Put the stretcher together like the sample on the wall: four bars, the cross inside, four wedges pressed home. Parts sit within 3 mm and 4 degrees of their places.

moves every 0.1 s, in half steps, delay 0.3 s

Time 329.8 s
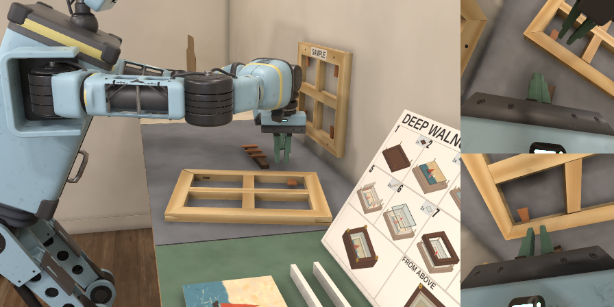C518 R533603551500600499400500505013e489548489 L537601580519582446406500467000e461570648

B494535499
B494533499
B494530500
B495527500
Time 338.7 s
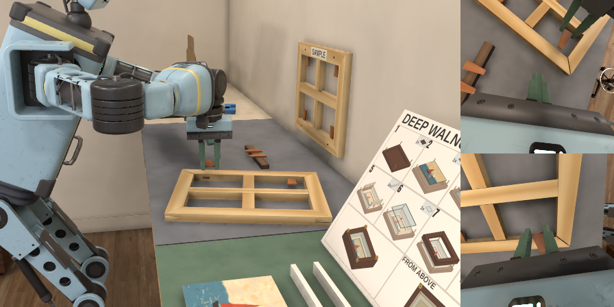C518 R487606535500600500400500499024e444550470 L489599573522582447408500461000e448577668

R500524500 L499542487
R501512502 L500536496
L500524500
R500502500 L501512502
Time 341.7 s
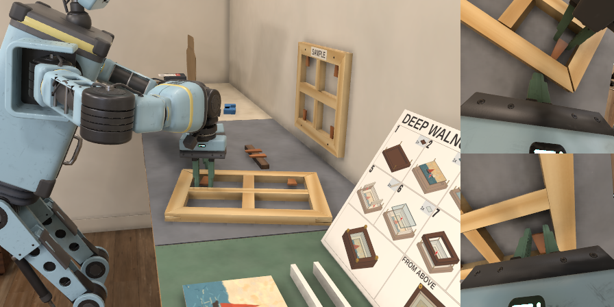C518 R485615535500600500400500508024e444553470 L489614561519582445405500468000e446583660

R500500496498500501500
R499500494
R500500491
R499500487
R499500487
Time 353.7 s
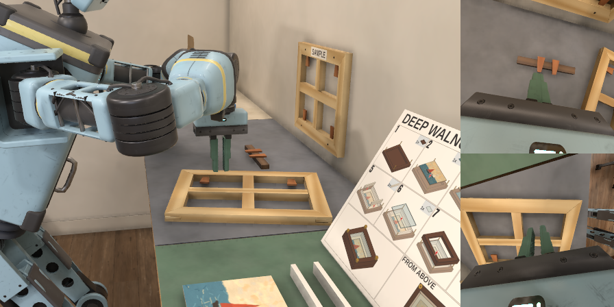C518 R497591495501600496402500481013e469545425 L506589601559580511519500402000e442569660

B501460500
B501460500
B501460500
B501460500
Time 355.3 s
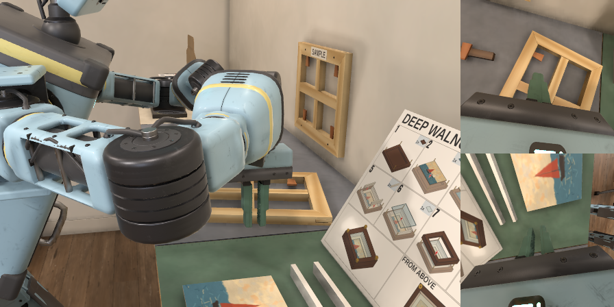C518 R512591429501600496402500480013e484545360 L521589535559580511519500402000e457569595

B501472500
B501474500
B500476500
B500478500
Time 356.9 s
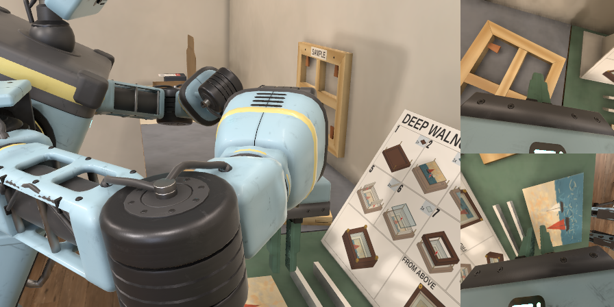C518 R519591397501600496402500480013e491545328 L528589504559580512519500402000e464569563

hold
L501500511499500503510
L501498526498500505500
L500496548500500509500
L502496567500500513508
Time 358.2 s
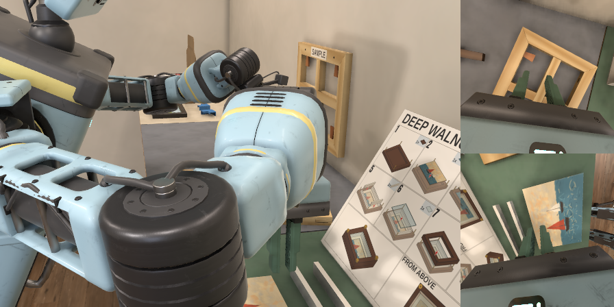C518 R519591397501600496402500480013e491545328 L529587538538592507519500402033e450562578

L502514600498498519500
L503516602498500519500
L503518602497500521500
L504520599497500521500
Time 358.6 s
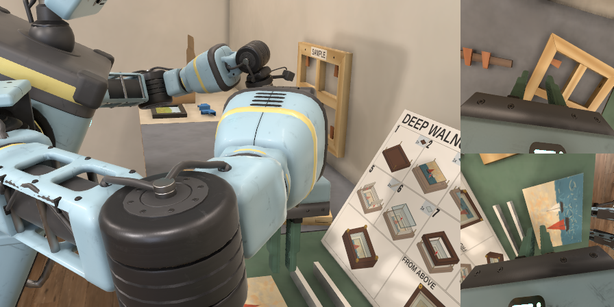C518 R519591397501600496402500480013e491545328 L529588561523597504520500402036e447560580

L502524591499500518500
L501530579500500515500
L502538556499500512500
L501548537501500506500
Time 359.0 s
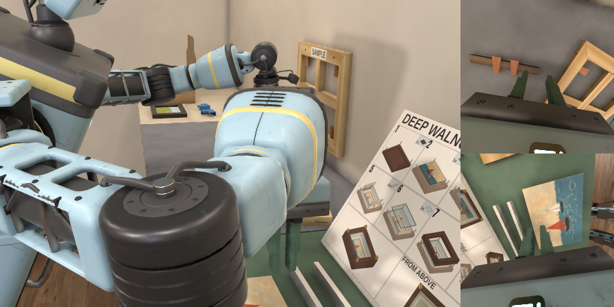C518 R519591398501600496402500480013e491545328 L530592583508600501519499402036e452557577

L502548519
L502540505501500502500
L502528499
L501514497
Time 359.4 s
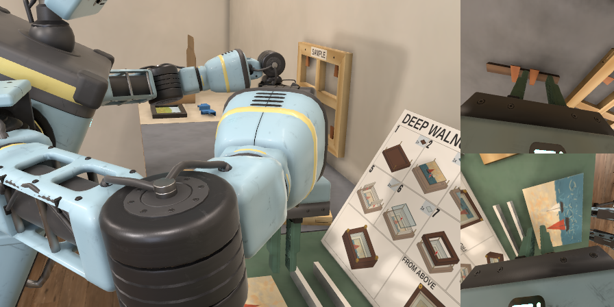C518 R519591398501600496402500480013e491545328 L529601594500600500519500402036e456558574

L500506500
hold
hold
L500500500
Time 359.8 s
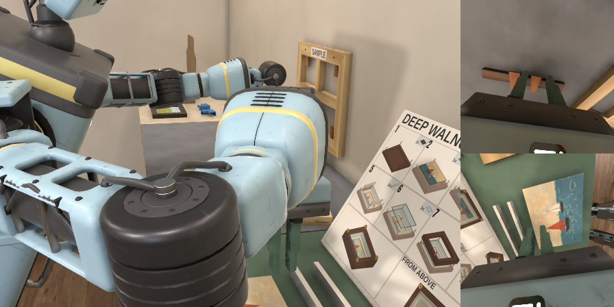C518 R519591397501600496402500480013e491545328 L530606594500600500519500402036e456559574

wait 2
L495506498499500498500
L491514495499498498500
L492524497
L495528498
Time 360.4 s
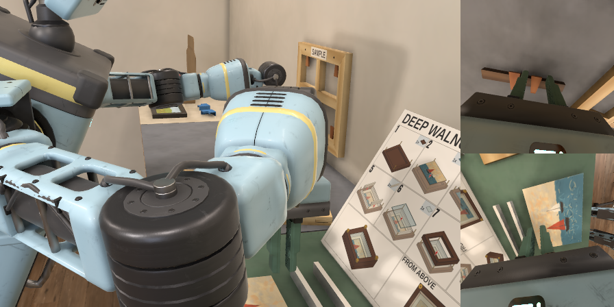C518 R519591397501600496402500480013e491545328 L529606594500600500519500402036e455560574

L497524499
L500516500499500498500
hold
hold
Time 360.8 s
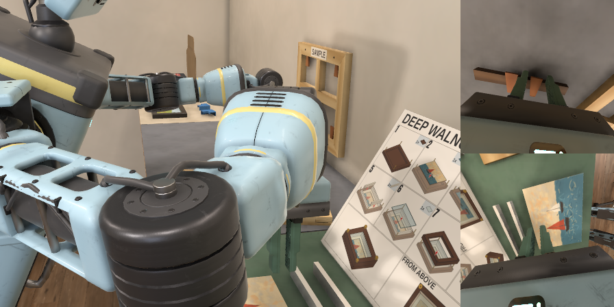C518 R519591398501600496402500480013e491545328 L528612594500600500520500402036e453563575

hold
L500500500500500500492
hold
hold
hold
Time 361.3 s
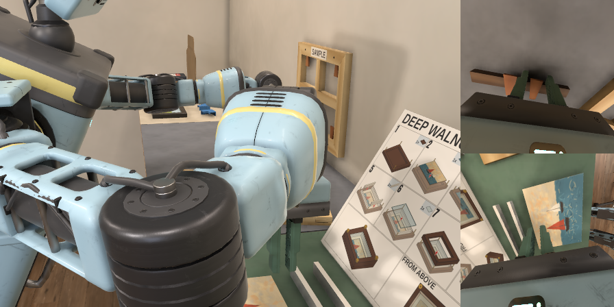C518 R519591397501600496402500480013e491545328 L528613594501600499520499402036e453563575

L500500500500500500484
hold
hold
hold
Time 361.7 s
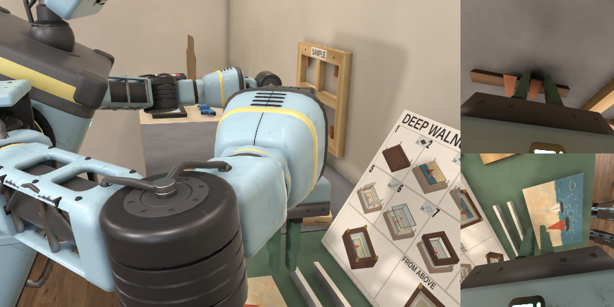C518 R519591397501600496402500480013e491545328 L528613594501600499520499402024e453563575

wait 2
R501500506499494498500 L500492500
R505500515497488497503 L499482498
R509500529493478494500 L500470496500498500500
R510500542490466492494 L501462488500494500500
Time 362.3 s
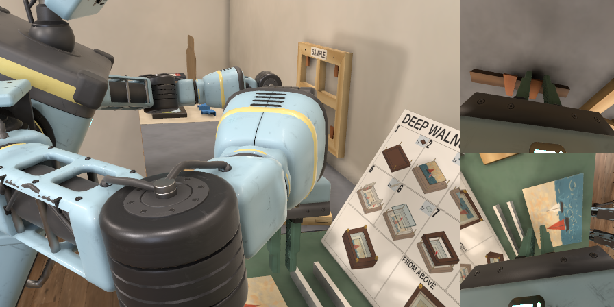C518 R519591398501600496402500479013e491545329 L528612594501600499520499402023e453563575

R514500551488458488500 L505460472500486500500
R515500557488454488500 L506464455500480500500
R516500559486452489500 L508476437501472502500
R517500561485452487500 L509484423498464501500
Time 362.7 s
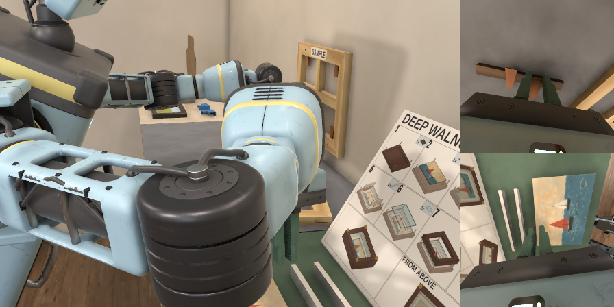C518 R522591407509599490410504456009e498544338 L528605590501600499526499403023e453560576

R517500561487452486500e529486564 L510488416498462501500
R517500561487452486491e525486559 L508488417500462500500
R518500562487452486500e522488558 L509488414500460500500
R516502563487452486500 L510490416500460500500
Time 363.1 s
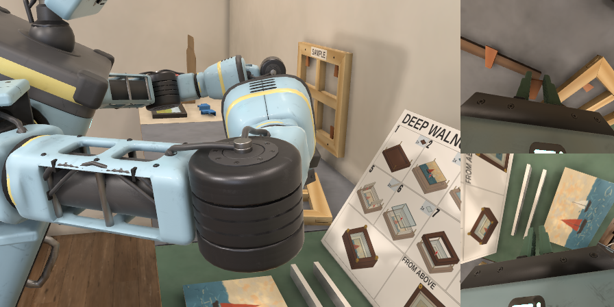C518 R526591420523596485433505426009e506542351 L531600575501600500549499413023e455561575

R517502565489452485500 L510492416500460500500e523490483
R517508565493452485500 L510498416500460500500e525488482
R517512567499452483500 L510502416498462501500e526490479
R516516568502452481500 L509510414498462501500e526494475
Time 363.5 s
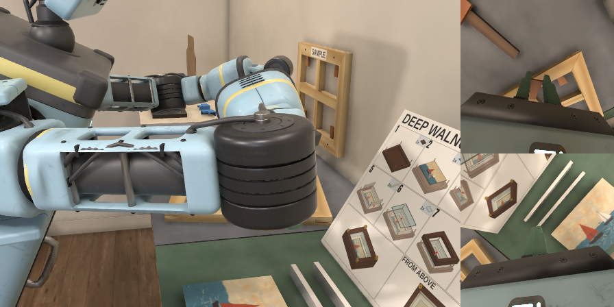C518 R529591434538592487464502407000e510540364 L533598556501600501572500431023e459562571

R516516568504450480500 L510512416500460500500e528500470
R514518568505450482500 L510512416500460500500
R515520570505452482500 L508516417500460500500
R515518570505452482500 L509514419500462500500
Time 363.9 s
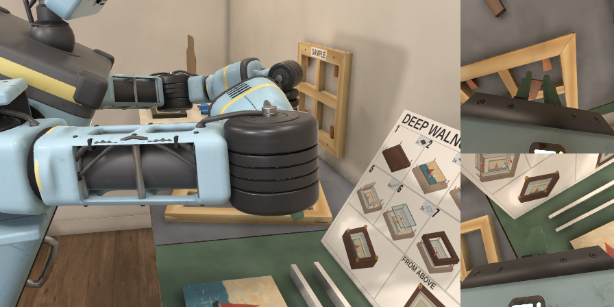C518 R533594449552586504501504400000e512541370 L535599538501600501589499455023e465561565

R512518569505452482500 L509518423500464500500
R512518569505452482500e502514510 L510522430500468500500
R509522564505456482500e502514510 L506530447498476501500
R509526558504460485500e502520510 L504536465498482501500
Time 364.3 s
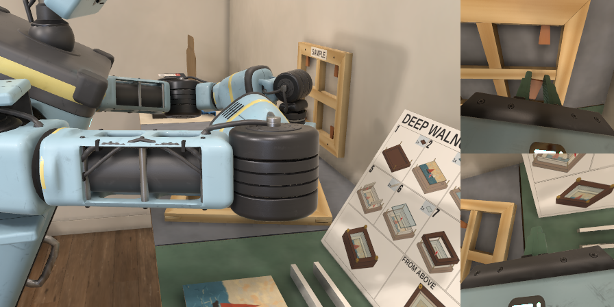C518 R536598464557578527538504408000e512546374 L537603520500600501598500483023e472564556

R507536543504470489500e501526506 L501538482500490500500
R504542527503480492500 L501532493
R501542513 L502522499
R502538504 L498514501
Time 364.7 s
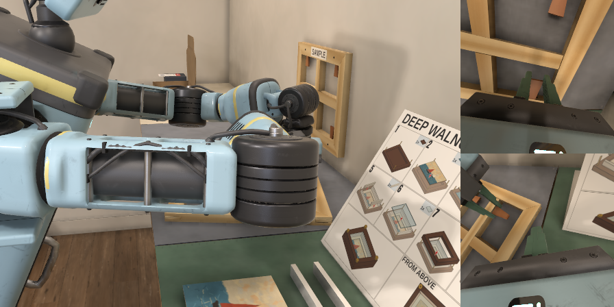C518 R538605477554571545564501423000e513550377 L538610511500600501600500497023e474568551

R501524502
R500512500
L500500500
hold
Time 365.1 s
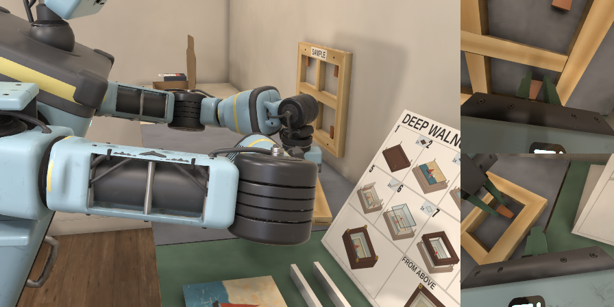C518 R538612479554570548567500425000e513555378 L538614511500600501600500497023e474569551

hold
R500500500500498500500
hold
hold
hold
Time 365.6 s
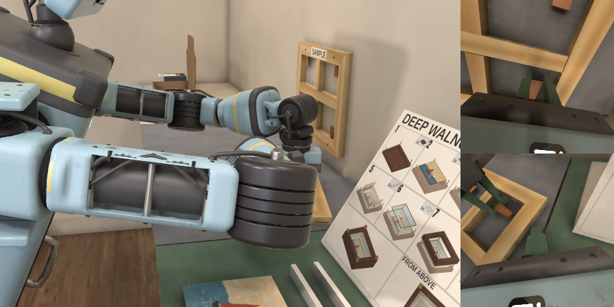C518 R538613479553570548567500426000e513556377 L538614511500600501600500497023e474569551

L502500499
R501502502 L503502497502500499500
R503502503 L506502493504500498500
R502502504 L505502491504502500500
R502502504 L505502491504502500500
R502504504 L506502493505500498500
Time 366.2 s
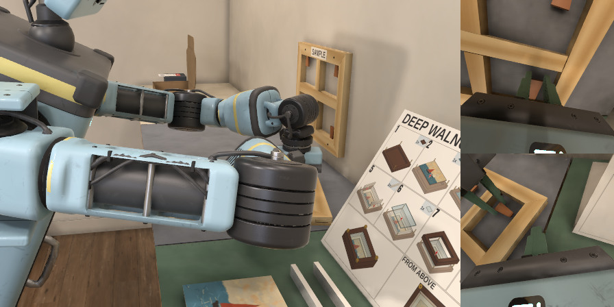C518 R538613479553570548567500426000e513556378 L539614510500600502600500497023e474569550

R503502503 L504502494504500498500
R503502503 L501502493
L500502496496500502500
R501504502 L500500496492500502500
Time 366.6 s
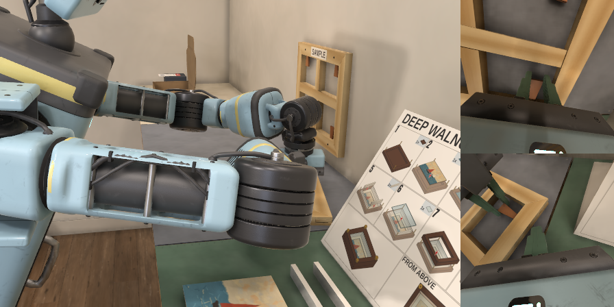C518 R539614479553570548567500426000e513556378 L540614509501600505600499496023e476569548

R502504504 L499500494489500501500
R503502503 L499500494487500500500
R503500503 L500500496
R502500504 L500500496500500500500
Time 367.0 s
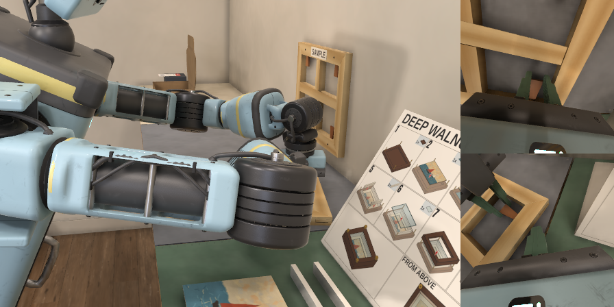C518 R539614480553570548567500426000e513557379 L540614507500600502600500496023e475570548

R500500504 L499498494504500500500
R500502504 L498498492506500499500
L499500489
L499500489
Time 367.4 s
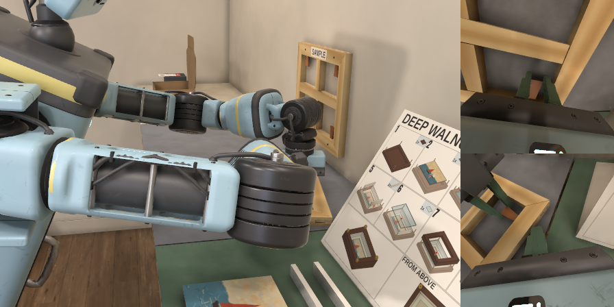C518 R540614481553570548567500426000e513557380 L540615506500600498600499496023e475570548

L499500494
hold
L500500500
hold
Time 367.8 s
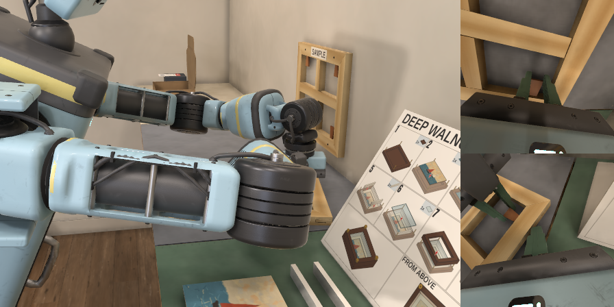C518 R540615481553570548567500426000e513557380 L540615504501600500600499496023e476570546

hold
L500500500500500500510
hold
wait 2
L501500502
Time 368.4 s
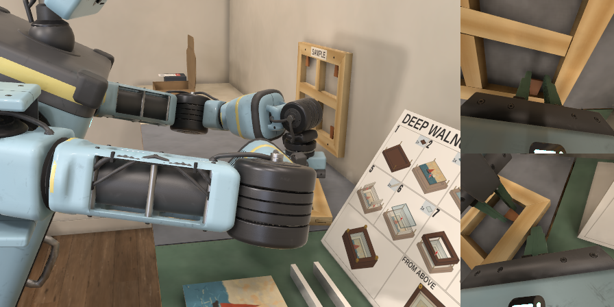C518 R540615481553570548567500426000e513557380 L540615504501600500600499496033e476570546

L501498506
L501498511
L500498513
L501498511
L501498506
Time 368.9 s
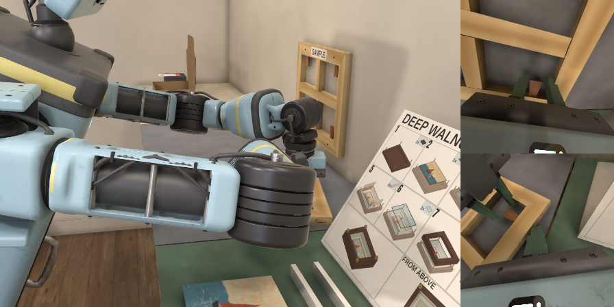C518 R540615481553570548567500426000e513557380 L540614505501600500600499496033e476570547

hold
L501500502
L501500502500500500479
hold
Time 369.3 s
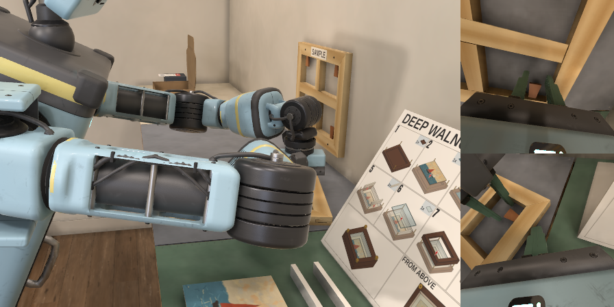C518 R540615481553570548567500426000e513557380 L540614507501600500600499496033e475570548

hold
hold
L499500498
L498500496
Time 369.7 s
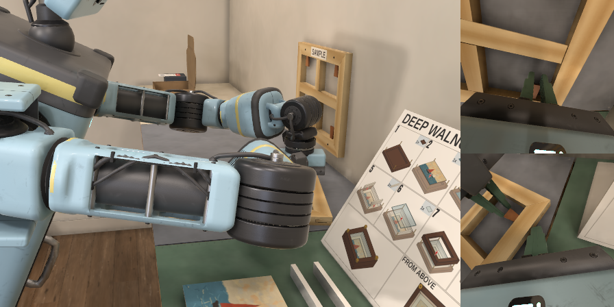C518 R540615481553570548567500426000e513557380 L540614507501600500600499496012e475570548

R498498501 L498500492
R498498505500498500500e502492504 L499500489
R499498507502498499500 L500500487498502501500
R497498512502498499500 L499500483496502500500
R497498517504496500500 L499498478494502501500
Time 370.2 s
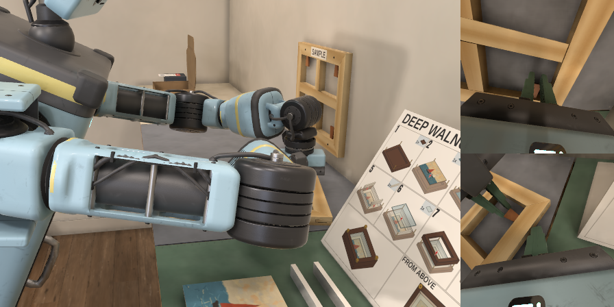C518 R540614481553570548567500426000e513556380 L540614506501600500600499496012e476570547

R496496520 L498498477494504501500
R496496520504496500500 L498498477
L498498477
hold
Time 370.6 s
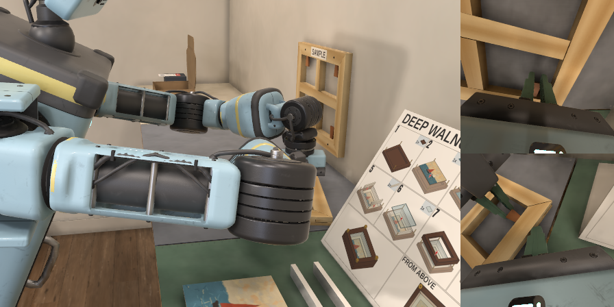C518 R540614482553569549568500427000e513557381 L540614505500600500600500496012e476570547

R496498520
hold
hold
R495498518 L499498478
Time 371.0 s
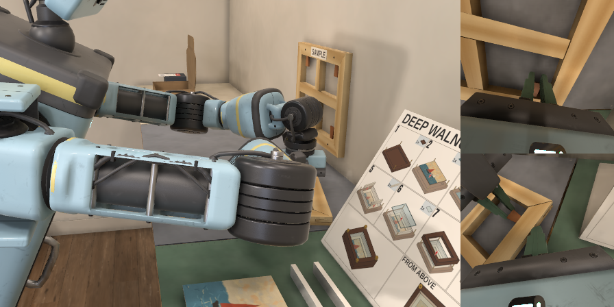C518 R540614482553569549568500426000e513557381 L540614505500600500600500495012e476570547

R496498515 L500498480
R498500510503496501500 L500498485494502501500
R498500505500498500500 L499498489496500500500
R499500503 L500500496497500499500
R500500500500500500500 L501498502500500500500
R501498497 L501492506
R500494496 L500484509
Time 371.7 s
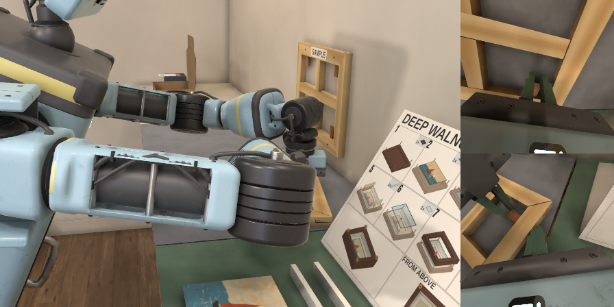C518 R540614482553569548568500426000e513556380 L540614505500600500600500496012e476570547

R500480491 L501468511
R499466489e501472488 L499456512500502500503
R499456489e501464488 L498450525500508500500
R498456492 L496454544500516500505e490466531
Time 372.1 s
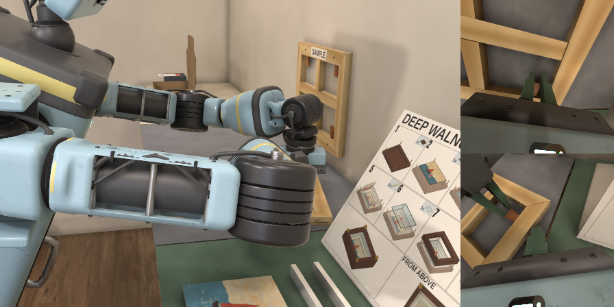C518 R540613481553570548568500426000e513555379 L540611507500600500600500496012e476568548

R500464496 L492462570500526500500e479466545
R501476497 L487470587500534500505
R499490498 L486476599500536500500
L487480601501538502505
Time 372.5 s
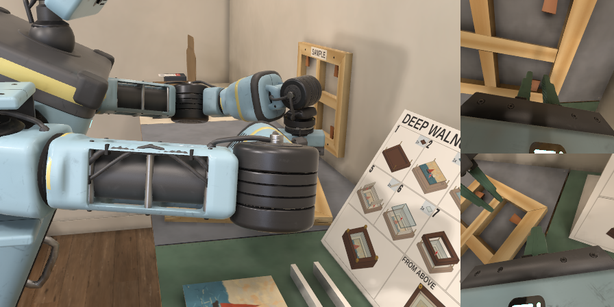C518 R540604479553569549568500426000e513549377 L539601514501600500599499487020e474561554

L488478602501540502500
L488478602500540500504
L487482605500540500500
L487486605500540500500
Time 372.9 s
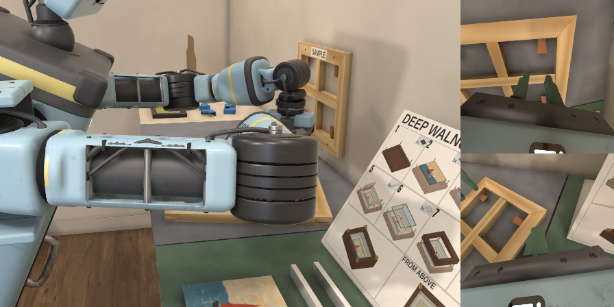C518 R539602478553569549568500426000e513548376 L536596535500600500591500459030e466557565

L487492605500540500500
L487498605500542500500
L487502605500542500500
L487504605502540499500
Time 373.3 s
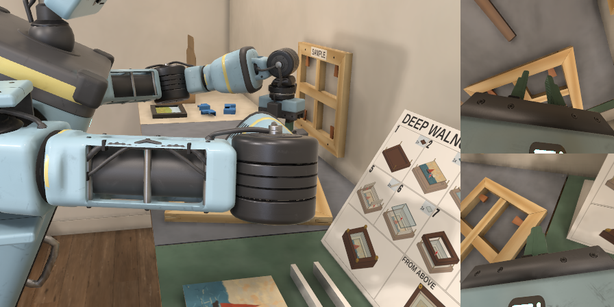C518 R539602478553569549568500426000e513548376 L533592559500600500575499434034e458554573

L487506605503540501500
L488506602501542502500
L489510595500540500500
L489518586502534499500
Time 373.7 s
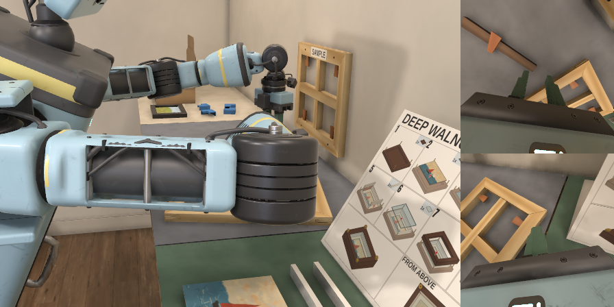C518 R539602478553569549568500426000e513548376 L529592582500600500551500414034e454552576

L491530566502526499500
L495542542500518500500
L498546521
L501542506502502499500
